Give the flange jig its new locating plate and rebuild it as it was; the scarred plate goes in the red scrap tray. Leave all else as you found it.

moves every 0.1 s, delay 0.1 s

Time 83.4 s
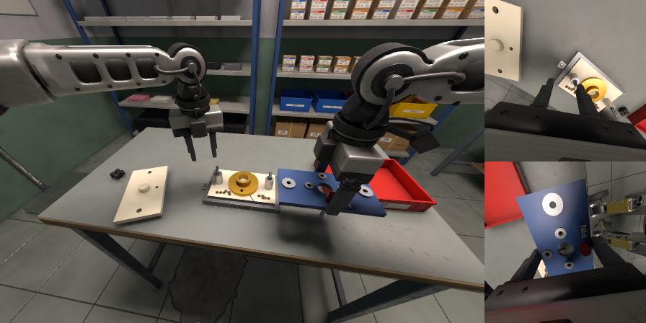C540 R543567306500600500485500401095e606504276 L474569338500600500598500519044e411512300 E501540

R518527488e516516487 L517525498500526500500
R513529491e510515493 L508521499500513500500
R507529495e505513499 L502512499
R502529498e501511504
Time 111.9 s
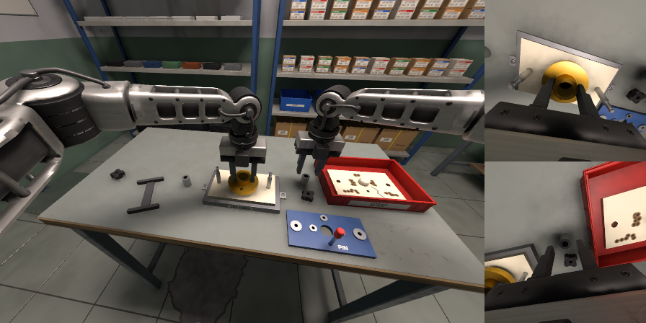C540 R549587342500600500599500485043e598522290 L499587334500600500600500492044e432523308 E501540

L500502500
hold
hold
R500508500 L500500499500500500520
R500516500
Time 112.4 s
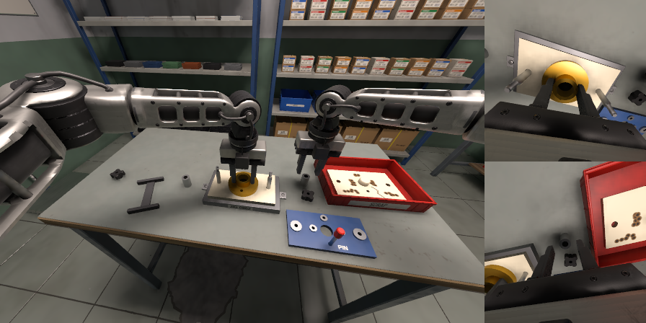C540 R549587342500600500599500485043e598522290 L499588334500600500600500492044e432524308 E501540

R500519500
R500517500 L500499500
R500511500 L500492500
R500505500500500500460 L500482500
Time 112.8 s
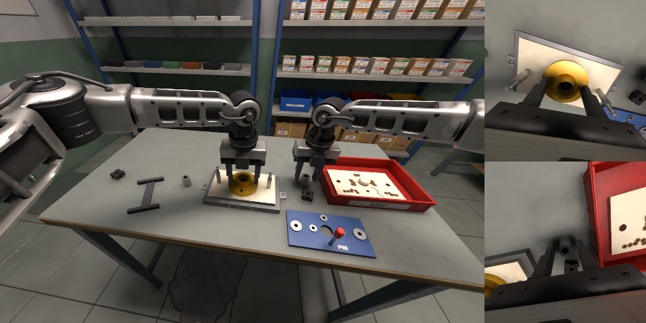C540 R549594342500600500599500485043e598525291 L499588334500600500600500492064e432524309 E501540

R500501500500500500460 L499470500
R500500500500500500465 L496462501500500500479
L486464502500501500500
R500498500 L474472504
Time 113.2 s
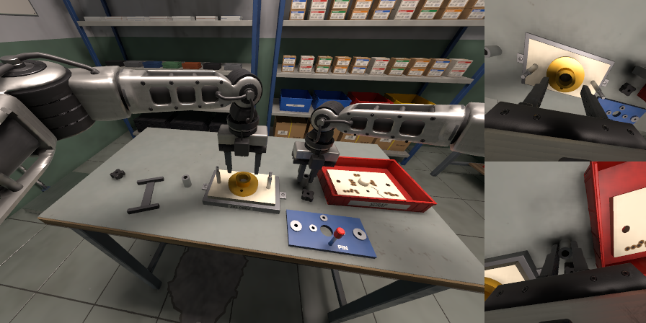C540 R549596342500600500599500485023e598526291 L498576334500600500600500492049e431518308 E501540

R500491500 L458485507500502501500
R499481499 L446497508
R492468497e498483499 L440509509500502500500e454504483
R483458494e493477501 L441519509500503500500
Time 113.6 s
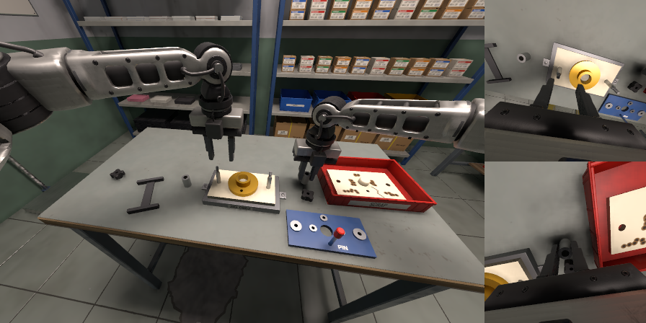C540 R549592342500600500599500485023e598524291 L481568337500600500599500489043e417516304 E501540

R468454489 L446531508
R455456484 L454539507500501500500
R448465482 L470534505500501500500
R449475482 L485524502
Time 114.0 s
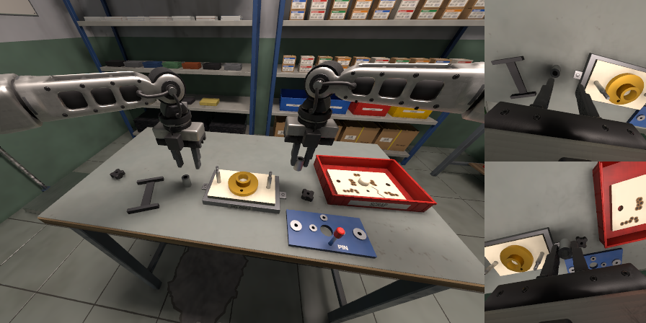C540 R535573337500600500599500485023e592514293 L458580341500600500599500486043e401522296 E501540

R462493486 L495512501
R476508491
R489510496
hold
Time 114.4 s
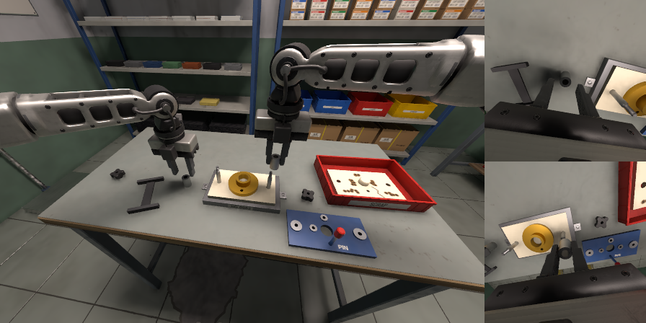C540 R518569331500600500599500485023e582511297 L453587341500600500599500486043e398525295 E501540

hold
R500500500
R500500500
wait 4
R500502500e500497499
R500505500
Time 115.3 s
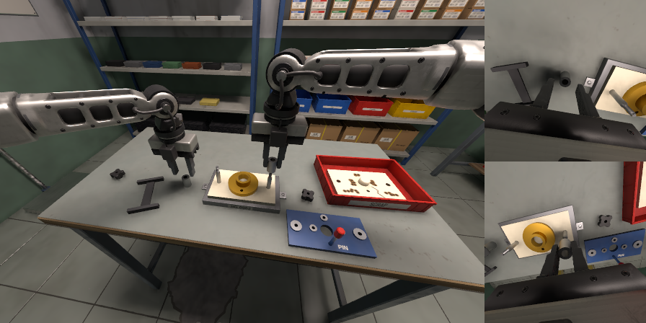C540 R518570331500600500599500485023e581512298 L454587341500600500599500486043e398525295 E501540

R500506500
R500507500
R500509500
R500512500
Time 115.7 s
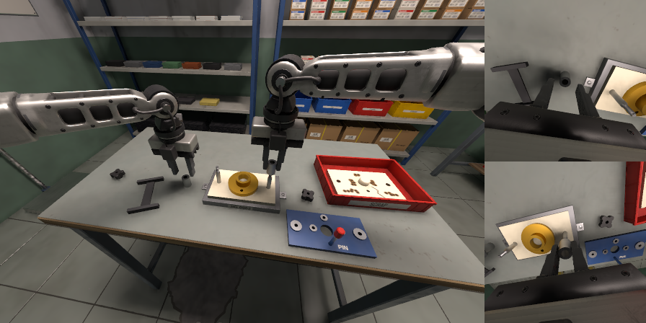C540 R518572331500600500599500485023e581512298 L454587341500600500599500486043e398525295 E501540

R501514500
R500516500
R500520500
R500524500
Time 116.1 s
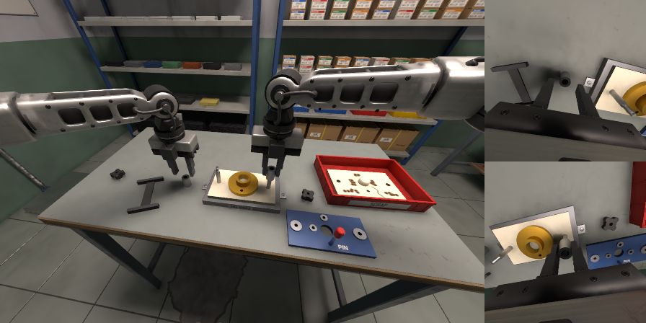C540 R518578331500600500599500485023e581515298 L454587341500600500599500486043e398525295 E501540

R500520500
R500513500
R500507500
R500503500
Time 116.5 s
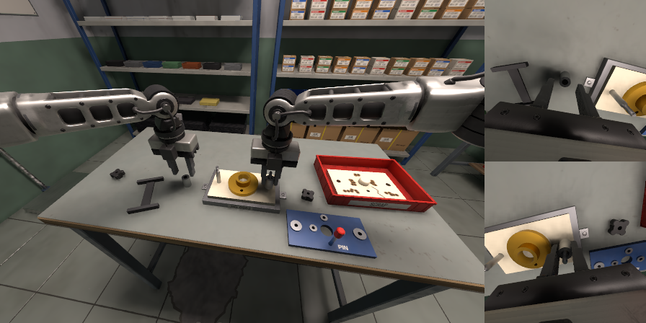C540 R518587331500600500599500485023e581519300 L454587341500600500599500486043e398525295 E501540

hold
hold
R500500500500500500520 L500508500
L500516500
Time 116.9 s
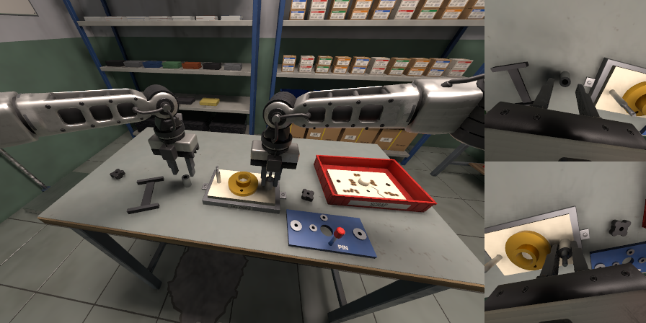C540 R518588331500600500599500485023e581519300 L454587341500600500599500486043e398525295 E501540

L500519500
R500499500 L500517500
R500492500 L500511500
R500482499500501500540 L500505500500500500460
